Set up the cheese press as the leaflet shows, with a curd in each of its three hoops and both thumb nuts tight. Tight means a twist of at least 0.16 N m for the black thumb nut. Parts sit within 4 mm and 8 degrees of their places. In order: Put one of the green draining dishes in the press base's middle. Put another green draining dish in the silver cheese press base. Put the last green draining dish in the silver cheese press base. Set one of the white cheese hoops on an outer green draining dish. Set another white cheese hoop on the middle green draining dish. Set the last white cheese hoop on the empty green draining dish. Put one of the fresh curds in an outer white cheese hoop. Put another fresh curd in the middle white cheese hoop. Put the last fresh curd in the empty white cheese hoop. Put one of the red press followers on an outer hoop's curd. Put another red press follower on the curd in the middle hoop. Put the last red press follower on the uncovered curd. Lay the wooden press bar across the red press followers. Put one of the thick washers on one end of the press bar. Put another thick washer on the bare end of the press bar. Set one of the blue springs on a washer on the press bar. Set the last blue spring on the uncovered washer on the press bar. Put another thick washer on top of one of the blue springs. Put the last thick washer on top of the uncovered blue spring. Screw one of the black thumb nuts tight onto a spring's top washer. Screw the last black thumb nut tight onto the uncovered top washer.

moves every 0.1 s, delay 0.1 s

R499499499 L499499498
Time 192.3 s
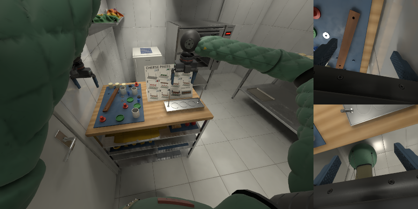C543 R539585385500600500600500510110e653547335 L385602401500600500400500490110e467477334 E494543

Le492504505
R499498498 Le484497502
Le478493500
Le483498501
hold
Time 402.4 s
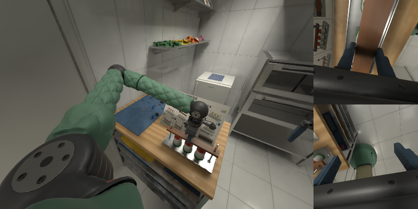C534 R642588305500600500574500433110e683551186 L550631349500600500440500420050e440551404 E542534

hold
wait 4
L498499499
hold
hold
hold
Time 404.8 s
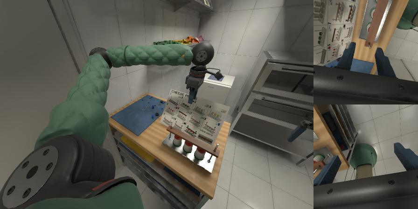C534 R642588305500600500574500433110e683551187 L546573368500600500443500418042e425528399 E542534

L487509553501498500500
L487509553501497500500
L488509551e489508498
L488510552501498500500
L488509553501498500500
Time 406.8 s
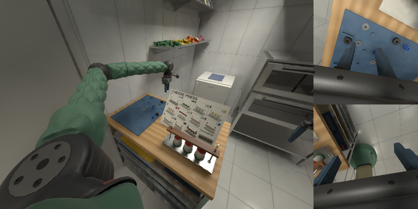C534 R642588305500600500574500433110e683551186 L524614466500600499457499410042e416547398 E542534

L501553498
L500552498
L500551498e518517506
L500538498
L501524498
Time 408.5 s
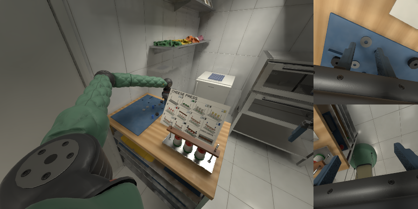C534 R642587305500600500574500433110e683551186 L524647466500600500457500410042e420558400 E542534

L498514498500493500500
L499519499500492500500
L500517499501494500500
L500514498
L500509498500499500500
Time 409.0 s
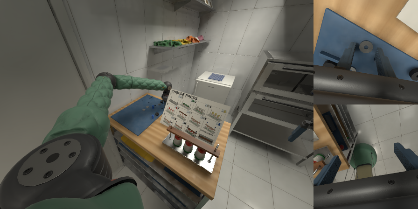C534 R642587305500600500574500433110e683551186 L524655466500600500466500406042e421561400 E542534

L500503498
hold
hold
L500498499500500500482
hold
hold
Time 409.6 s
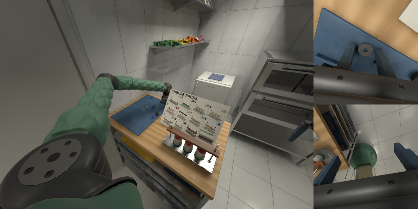C534 R642587305500600500574500433110e683551186 L524657466500600500467500406042e422562400 E542534

hold
hold
hold
L499498498501500500494
hold
hold
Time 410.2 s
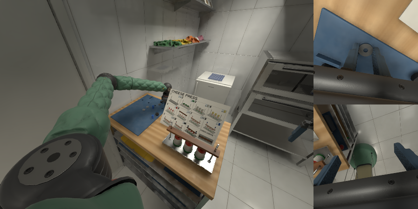C534 R642587305500600500574500433110e683551186 L524657466500600500467500406028e422562400 E542534

L500498499
hold
L501495499
L500484498
L500470498
L500455499e503485501
L500445499
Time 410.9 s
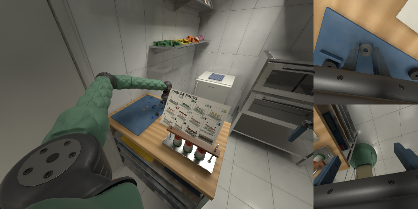C534 R642587304500600500574500433110e683551186 L524651466500600501467500406028e420560399 E542534

L500440498
L499442498
L500440499
L501442498e507482501
L501442496
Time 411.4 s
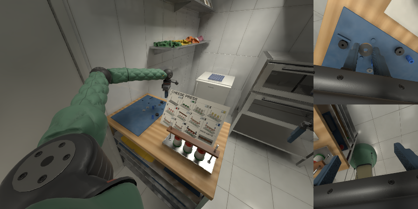C534 R642589305500600500574500433110e683551186 L524623466500600501467501406028e416552398 E542534

L502440493
L506444483
L510450472
L514460461
L517471453e506490501
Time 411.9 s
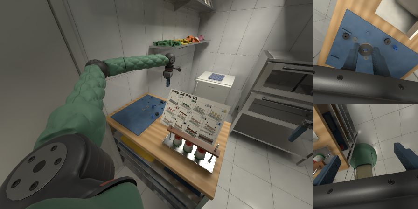C534 R642587305500600500574500433110e683551186 L526594460500600501467501406028e414542397 E542534

L520478448e509490502
L520483447499500500500e512491503
L520484447
L521483446
L520484447
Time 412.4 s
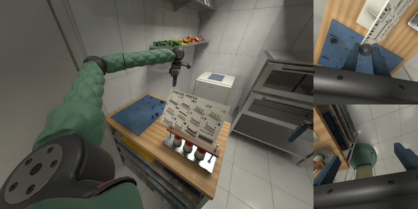C534 R642588305500600500574500433110e683551186 L536583434500600501467501406028e414538397 E542534

L520484446
L520483447e522490505
L521483445e524488505
L520483447e526488505
L521484445e528488505
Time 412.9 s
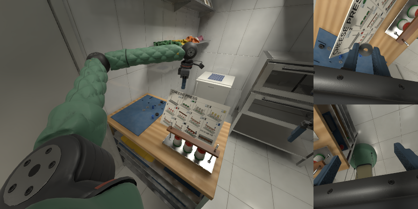C534 R642588305500600500574500433110e683551186 L546575407500600501467501406028e420533398 E542534

L520483447e529486504
L520483447e531486504
L520483447e533487504
L520483446e536485503
L519484447e537485502
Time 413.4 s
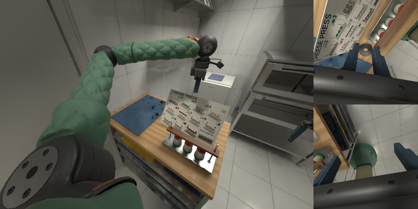C534 R642588305500600500574500433110e683551186 L557567379500600501466501406028e433525399 E542534

L520483446e539484501
L519483448e540483499
L519483447e542481497
L519484447
L519489448
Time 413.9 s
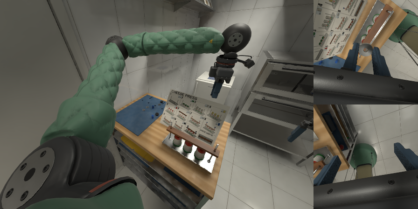C534 R642588305500600500574500433110e683551186 L567559352500600501467500406028e451515399 E542534

L517503451
L515520457e540500498
L509538472e529512502
L503549488e518523506
L499556497e512532509
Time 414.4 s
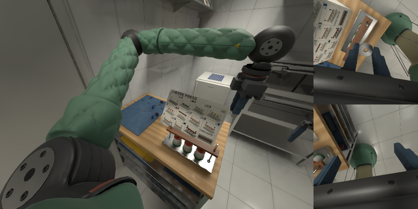C534 R642588305500600500574500433110e682551187 L576565330500600501467500406028e470511397 E542534

L497556500e510531508
L498556500e510530507
L498552499
L499540499
L499526499
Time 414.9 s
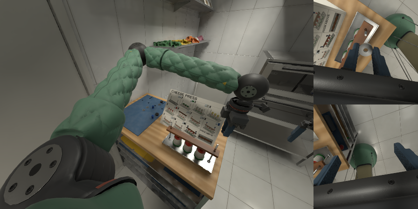C534 R642588305500600500574500433110e682551186 L576594328500600500466500406028e475525400 E542534

L498513500
hold
hold
hold
hold
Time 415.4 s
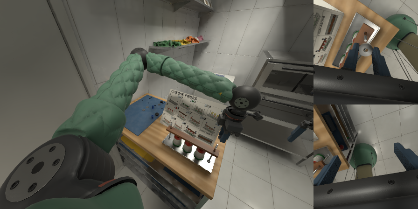C534 R642588305500600500574500433110e682551187 L576602328500600500467500406028e475529402 E542534

hold
L498499500
hold
L497499500
hold
L498499500
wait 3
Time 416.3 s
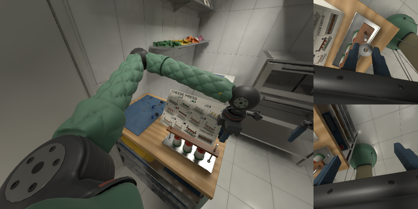C534 R642588305500600500574500433110e682551187 L576602329500600500467500406028e475529402 E542534

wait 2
L499512500
L499524500e506515502
L499526499e505515503
L498519500
L498512499
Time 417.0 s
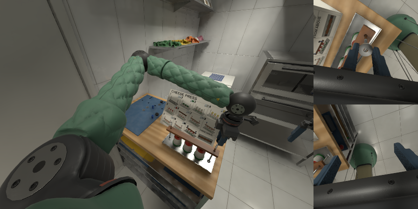C534 R642588305500600500574500433110e682551187 L576610329500600500467500406028e477533402 E542534

L498506499
L498505499
L499505500
L499505500
L499505500
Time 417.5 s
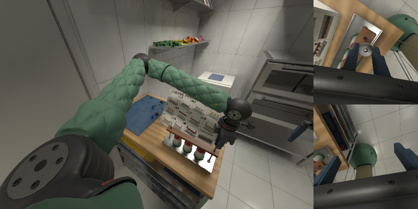C534 R642588305500600500574500433110e682551187 L576615328500600500467500406028e477536403 E542534

L498508500
L498512500
L498516500
L499517500
L499516499e506509500
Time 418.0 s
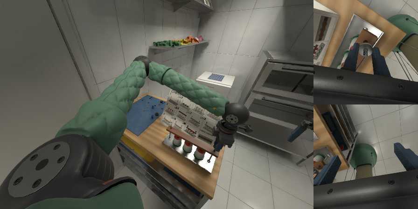C534 R642588305500600500574500433110e682551187 L576621329500600500467500406028e478540403 E542534

L499514499
L498510500
L498507500
hold
L499500499
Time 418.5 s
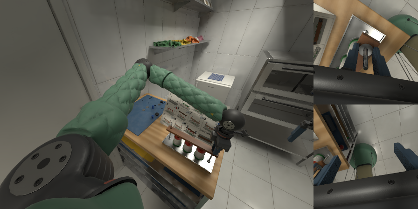C534 R642588305500600500574500433110e682551186 L576628329500600500467500406028e479543403 E542534

hold
hold
L499499500500500500511
hold
hold
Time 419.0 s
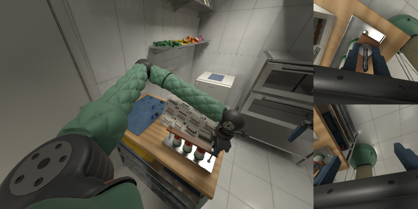C534 R642588305500600500574500433110e682551187 L576628329500600500467500406034e480543403 E542534

hold
L498498500
hold
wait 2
L499485499
L498470500500500499503
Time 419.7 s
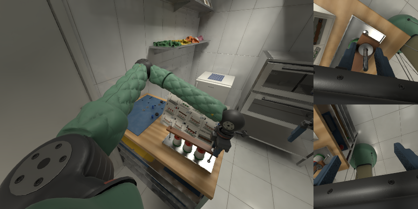C534 R642588305500600500574500433110e682551187 L576628329500600500467500406039e479543403 E542534

L496455503
L492449507500500500500e484476499
L482457519e469480501
L472473531e454493503
L465492539e446506504
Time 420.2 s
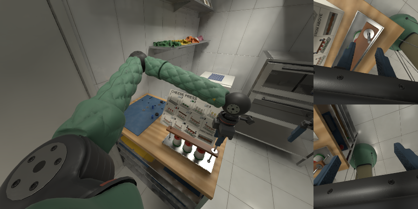C534 R642588305500600500574500433110e682551187 L573608332500600500466501406042e470532403 E542534

L463506542e447512502
L463513542
L463514542
L463514541
L463514541e451515493
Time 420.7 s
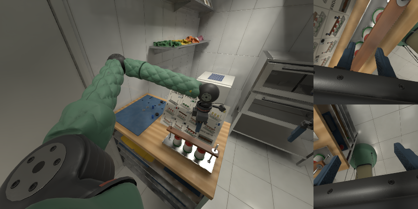C534 R642588305500600500574500433110e683551186 L555610354500600500467500406042e440537403 E542534

L464514541e455511491
L464514541
L464514540
L465514540
L464514541e464511487
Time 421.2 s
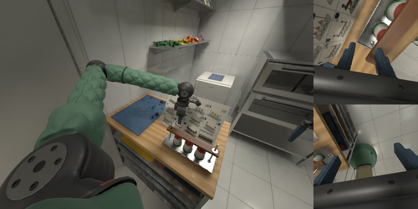C534 R642587305500600500574500433110e683551186 L536618376500600500466500406042e413544397 E542534

L465513540e467508487
L464513541e471509487
L465513540e475509488
L464514541e478508488
L465514540
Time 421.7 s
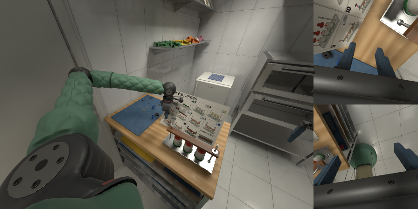C534 R643588305500600500574500433110e683551186 L518627398500600500467500406042e393551389 E542534

L465513540
L465513540
L465513540
L465513540
L464513540
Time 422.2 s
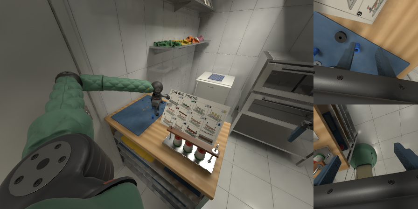C534 R643588305500600500574500433110e683551186 L499635420500600500467500406042e381555381 E542534

L465513539
Re500502504 L465513540e499500499
L466513540
L466512539
L468512536
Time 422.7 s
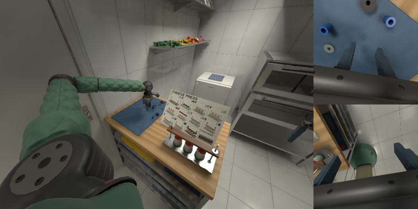C534 R643588305500600500574500433110e684552186 L481643442500600500467500406042e376556377 E542534

L474508528
L483505518
L492501508
hold
L500498499
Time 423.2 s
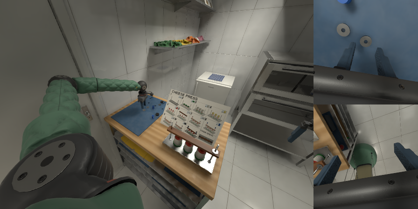C534 R643588305500600500574500433110e684552186 L469648455500600500467500406042e375558377 E542534

hold
L500499499
L500506498
L500513498
L499518498
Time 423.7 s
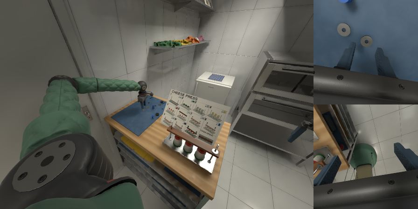C534 R643588305500600500574500433110e684552186 L469649456500600500467500406042e375558377 E542534

L500517499
L500514498
L501509498
L500503499
hold
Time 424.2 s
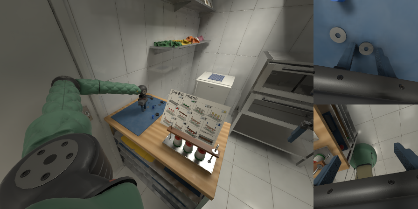C534 R643588305500600500574500433110e684552186 L469658455500600500467500406042e377559378 E542534

L500499499500500500481
hold
hold
hold
hold
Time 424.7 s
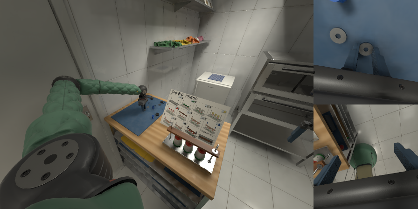C534 R643588305500600500574500433110e684552186 L469658456500600500467500406027e378559379 E542534

hold
L499499498500500500496
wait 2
L502487494
L506475488
L515469475e499494500
L523471462
L527473457
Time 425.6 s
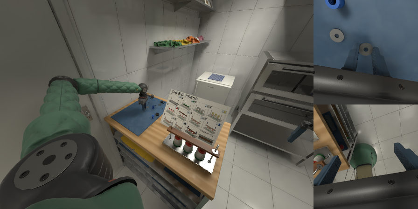C534 R643588305500600500574500433110e684552186 L472651450500600500467500406027e375558376 E542534

L527474456
L528473455
L527474456
L527473455
L527473455
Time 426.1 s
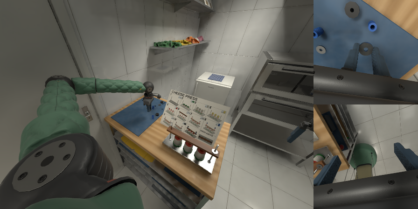C534 R643589305500600500574500433110e684552186 L486638428500600501467501406027e373557375 E542534

Re499502505 L527473456e514493511
L528473455e518491512
L528473456e517490513
L528473454
L527473456
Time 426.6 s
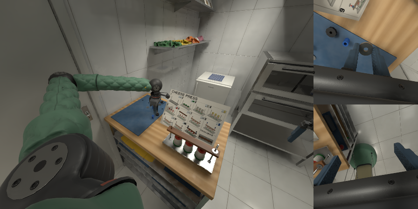C534 R643588305500600500574500433110e684551186 L501624405500600501467501406027e378553379 E542534

L527474456
L527474456
L527473455
L527474455e534484519
L525475459e535483518
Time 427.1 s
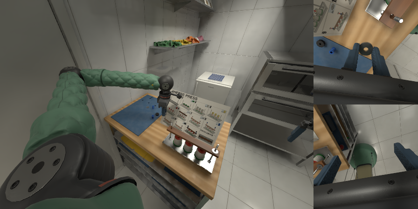C534 R643588305500600500574500433110e683551187 L515610383500600500467500406027e388548386 E542534

L520481468e530485514
L513487477e524490510
L506493488e514496506
Le507498504
hold
